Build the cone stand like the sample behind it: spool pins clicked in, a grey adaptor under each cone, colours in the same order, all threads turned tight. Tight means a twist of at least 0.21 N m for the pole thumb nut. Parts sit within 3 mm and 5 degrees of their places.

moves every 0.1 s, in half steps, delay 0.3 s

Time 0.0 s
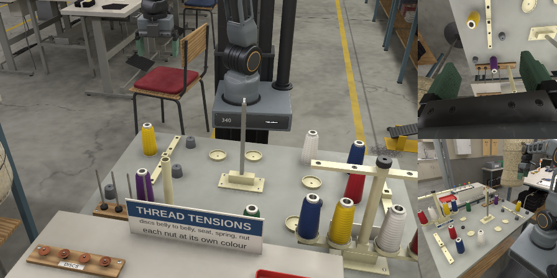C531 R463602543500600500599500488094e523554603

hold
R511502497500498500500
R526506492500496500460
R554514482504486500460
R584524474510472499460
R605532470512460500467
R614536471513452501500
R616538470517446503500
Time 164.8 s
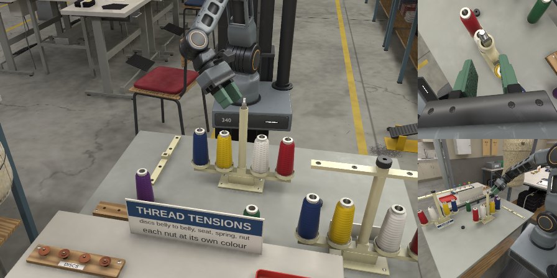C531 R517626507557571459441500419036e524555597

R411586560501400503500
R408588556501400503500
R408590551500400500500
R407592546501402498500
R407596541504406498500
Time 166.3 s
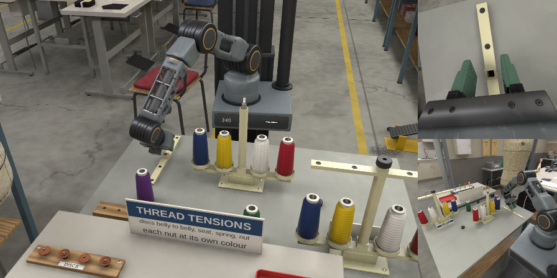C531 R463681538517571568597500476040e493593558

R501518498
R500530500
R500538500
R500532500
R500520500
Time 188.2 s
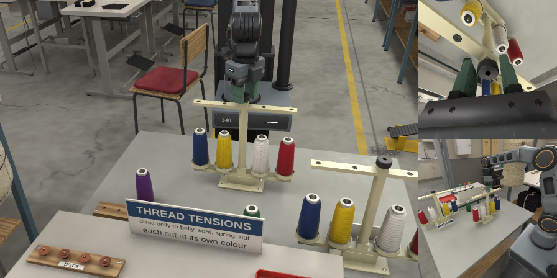C531 R526619500501600500563500578037e531559584

R501500498500388500500
R501500498500388500500
R500500500498388499500
R500500500498388499500
R500500500500388500500
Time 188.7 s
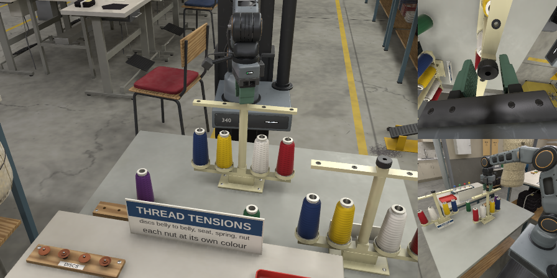C531 R526619499500600501465500594037e531559583

R500500500500394500488
R500500500500434500500
R500498500500476500500
hold
hold
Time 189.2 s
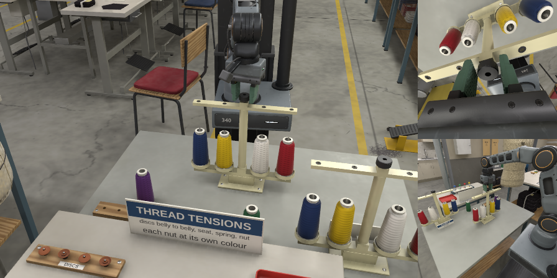C531 R526619499500600500405500530037e531559583

hold
R500500500500508500500
R500500500500546500495
R500500500500588500500
R500500500500608500500
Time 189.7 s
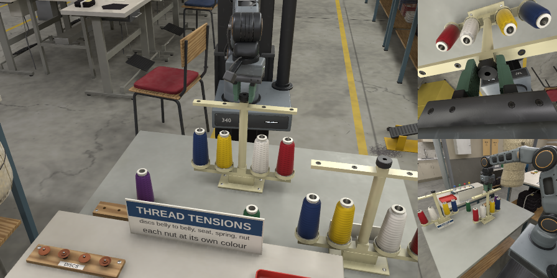C531 R526619499500600500405500530029e531559583

R500500500500612500500
R500500500500612500500
R500500500500612500500
R500500500500614500500
R500502500500614500500
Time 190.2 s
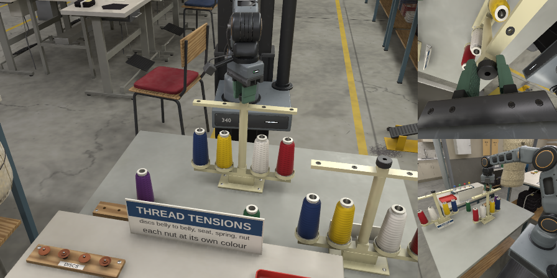C531 R526619500501600500467500594029e531559584

R501502498500612500500
R501502498502612501500
R501502498502612501500
R501502498500612500500
R501502498500612500500
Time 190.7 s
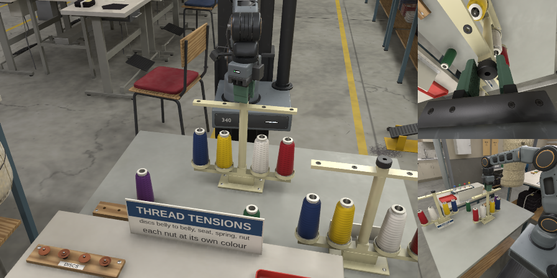C531 R526619500501600500565500576029e531559584

R501502498500612500500
R501502498500612500500
R501502498500612500500
R501502498500612500500
R501502498500614500500
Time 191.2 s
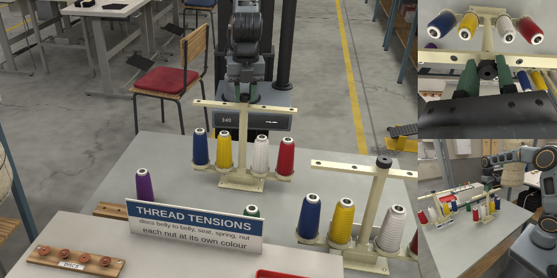C531 R526619500500600500598500482029e531559584

R501502498500614500500
R500502500500612500500
R498502499500612500500
R498502499500612500500
R500502500500612500500
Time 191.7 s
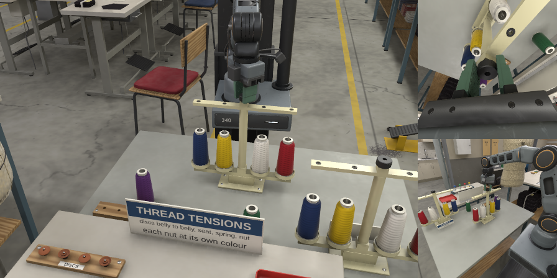C531 R526619500500600500534500406029e531559584

R500502500500612500500
R500502500500612500500
R500502500500612500500
R500502500500614500500
R500502500500604500510
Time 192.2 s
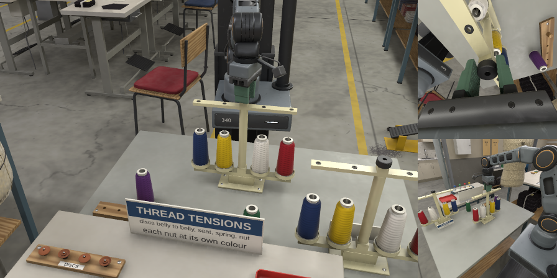C531 R526619499500600499436500423029e531559584

R500502500500566500509
hold
R500500500500504500500
hold
hold
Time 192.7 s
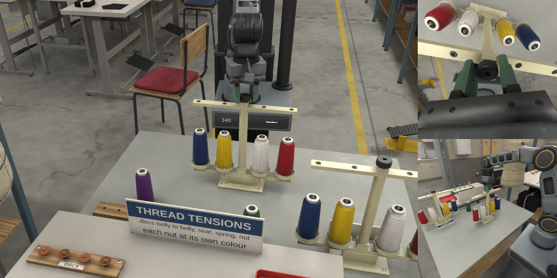C531 R526620499500600500401500484039e531559584

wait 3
R500500500500454500500
R500500500500408500500
R500500500500388500500
R500500500500388500500
R499500502500388500500
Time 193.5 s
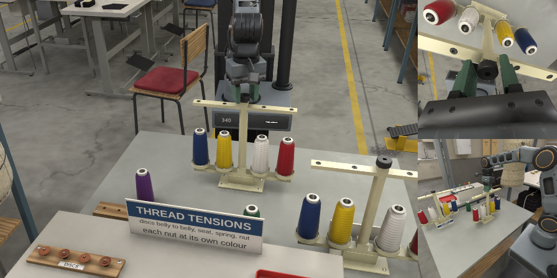C531 R526620499500600500412500453038e531559584

R499500502500388500500
R500500500500388500500
R500500500500388500500
R500500500500388500500
R499500502500386500500
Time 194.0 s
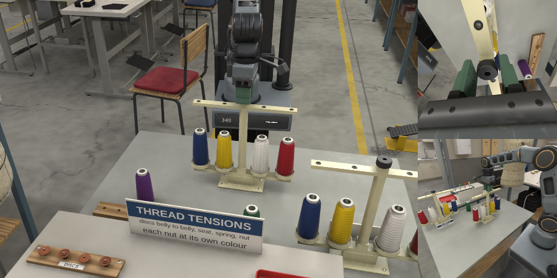C531 R526620500500600499496499400038e531559584

R500500500500386500500
R500500500500388500500
R500500500500388500500
R500500500500388500500
R498500499500388500500
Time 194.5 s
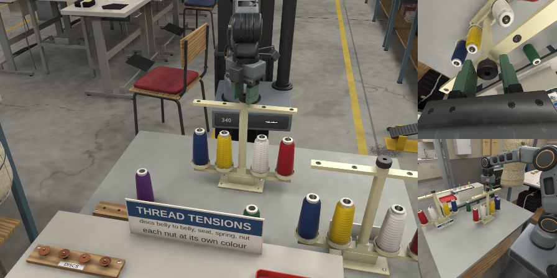C531 R526620500501600499585499447038e531559584

R498500499500388500500
R500500500500388500500
R500500500499388502500
R500500500499388502500
R500500500500388500500
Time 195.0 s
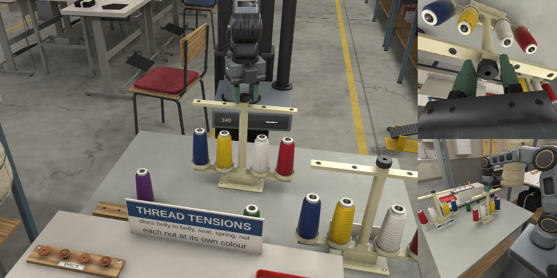C531 R526620500501600500589499546038e531559584

R500500500500388500500
R500500500500388500500
R500498500500386500500
R501500498500386500500
R501500498500388500500
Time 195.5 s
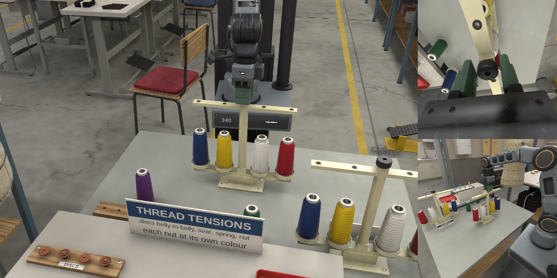C531 R526620500500600500506500600038e531559584

R500500500500388500500
R500500500500388500500
R500500500500394500487
R500500500500434500500
R500498500500476500500
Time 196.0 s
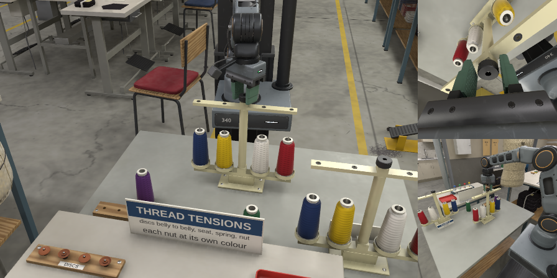C531 R526620499500600500416500555038e531559583

hold
hold
hold
R500500500500508500495
R500500500500546500500
R500500500500588500500
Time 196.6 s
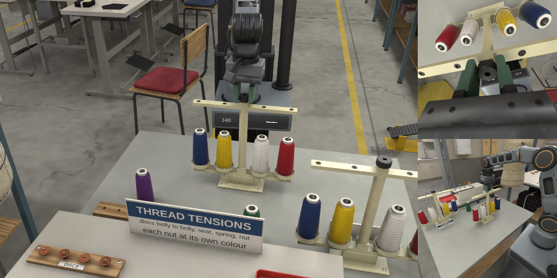C531 R526620499500600500404500528029e531559583

R500500500500608500500
R500500500500612500500
R500500500500612500500
R500500500500612500500
R500500500500612500500
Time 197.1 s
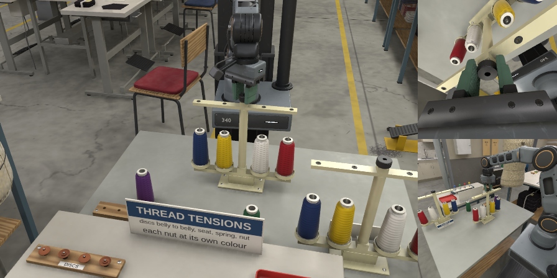C531 R526620499500600500440500580029e531559584

R500500500500612500500
R500500500500614500500
R500500500500614500500
R501500498500612500500
R501500498500612500500
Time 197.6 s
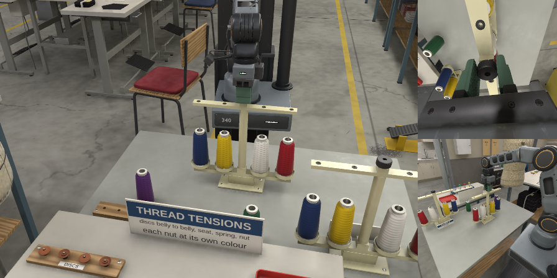C531 R526620500501600500538500592029e531559584

R501500498500612500500
R501500498500612500500
R501500498500612500500
R500500500500612500500
R500500500500612500500
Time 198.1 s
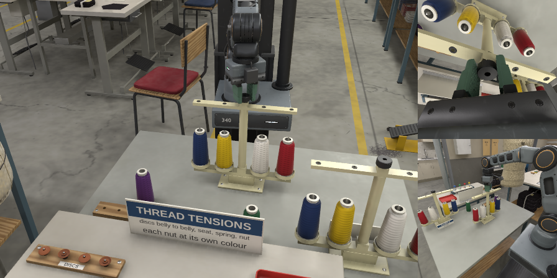C531 R526620500500600500599500513029e531559584

R500500500500614500500
R500500500500614500500
R500500500500612500500
R500500500500612500500
R500500500500612500500
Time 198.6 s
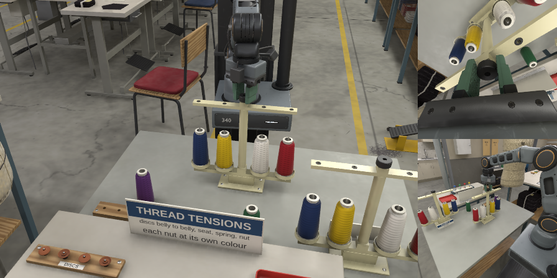C531 R526620500500600499561500421029e531559584

R500500500500612500500
R500500500500614500500
R500500500500612500500
R500500500500612500500
R500500500500612500500
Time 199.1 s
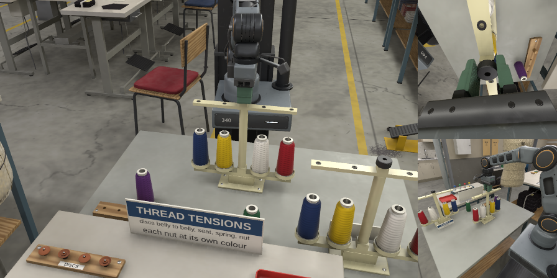C531 R526620500500600500463500407029e531559584

R500500500500606500510
R500500500500568500509
hold
hold
hold
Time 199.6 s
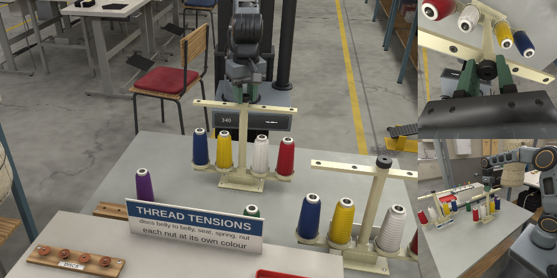C531 R526620499500600500402500479029e531559584

hold
hold
hold
R500500500500454500500
R500500500500408500500
R500500500500390500500
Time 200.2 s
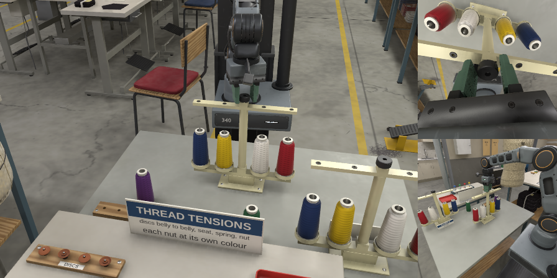C531 R526620499500600500401500483038e531559584

R500500500500388500500
R500500500500388500500
R499500502500388500500
R499500502501388498500
R500500500501388498500
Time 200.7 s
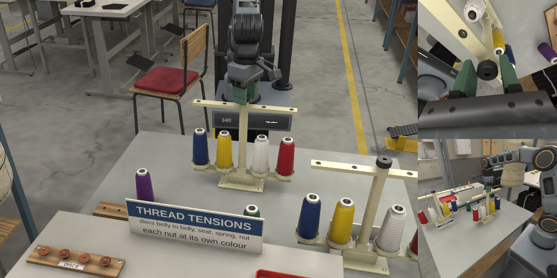C531 R526620499500600500456500410038e531559584

R500500500500386500500
R500500500500386500500
R500500500500388500500
R500500500500388500500
R499500502500388500500
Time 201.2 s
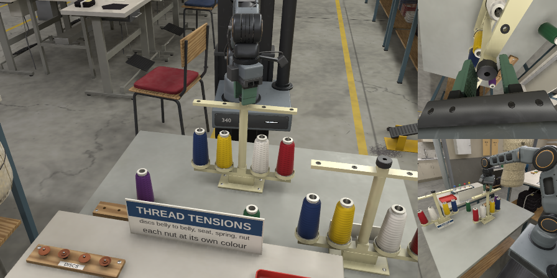C531 R526620500500600500556500417038e531559584

R499500502500388500500
R498500499500388500500
R499500497500388500500
R500500500500388500500
R500500500500388500500
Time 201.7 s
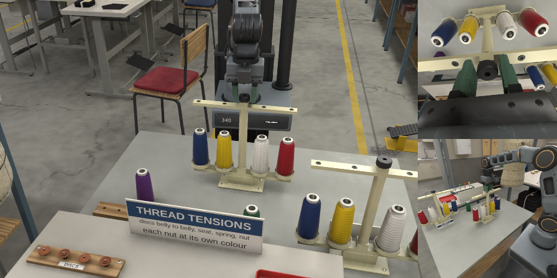C531 R526620500500600500600500506038e531559584

R500498500500388500500
R498500499500388500500
R500500500500388500500
R500500500500388500500
R501500498500388500500
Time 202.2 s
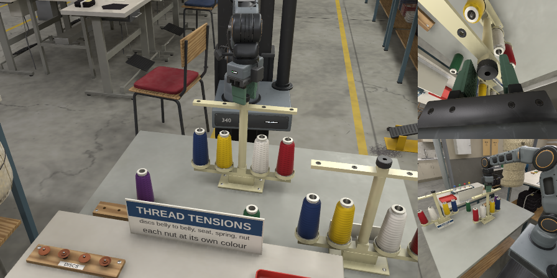C531 R526620500500600500545500589038e531559584

R501500498500388500500
R500500500500388500500
R500500500500388500500
R500500500500388500500
R500500500500396500488
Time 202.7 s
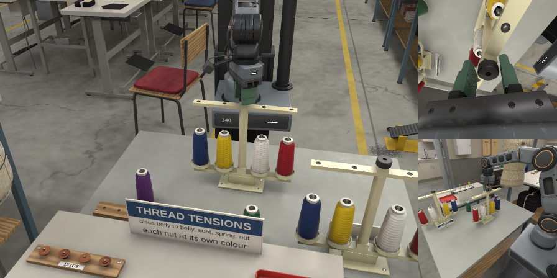C531 R526620499500600500455500589038e531559583

R500498500500434500500
R500498500500476500500
R500500500500496500500
hold
hold
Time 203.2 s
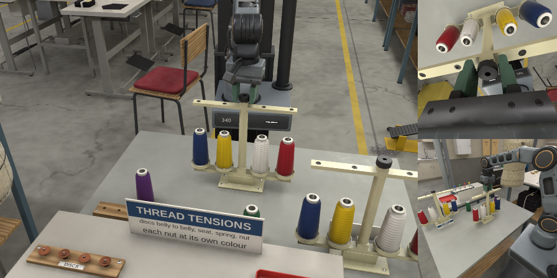C531 R526620499500600500404500528029e531559583

R502500501500508500495
R500500500500546500500
R500500500500588500500
R500500500500610500500
R500500500500612500500
R500500500500612500500
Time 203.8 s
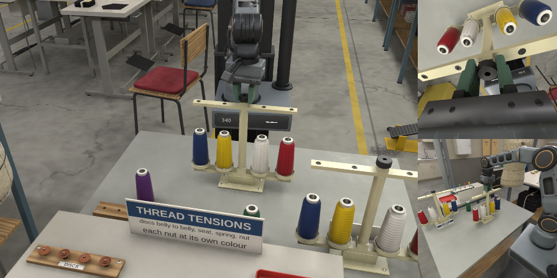C531 R526620499500600500413500549029e531559583

R500500500500612500500
R500500500500612500500
R501500498500612500500
R501500498500612500500
R501500498499614502500
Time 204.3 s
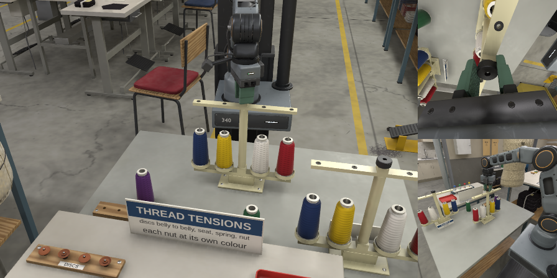C531 R526620500500600500498500600029e531559584

R501500498500614500500
R501500498500612500500
R501500498500612500500
R501500498500612500500
R501500498500612500500
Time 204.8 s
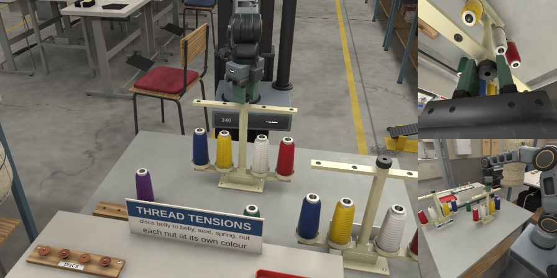C531 R526620500500600500585500552029e531559584

R501500498500612500500
R501500498500612500500
R501500498500612500500
R501500498500612500500
R500500500500612500500
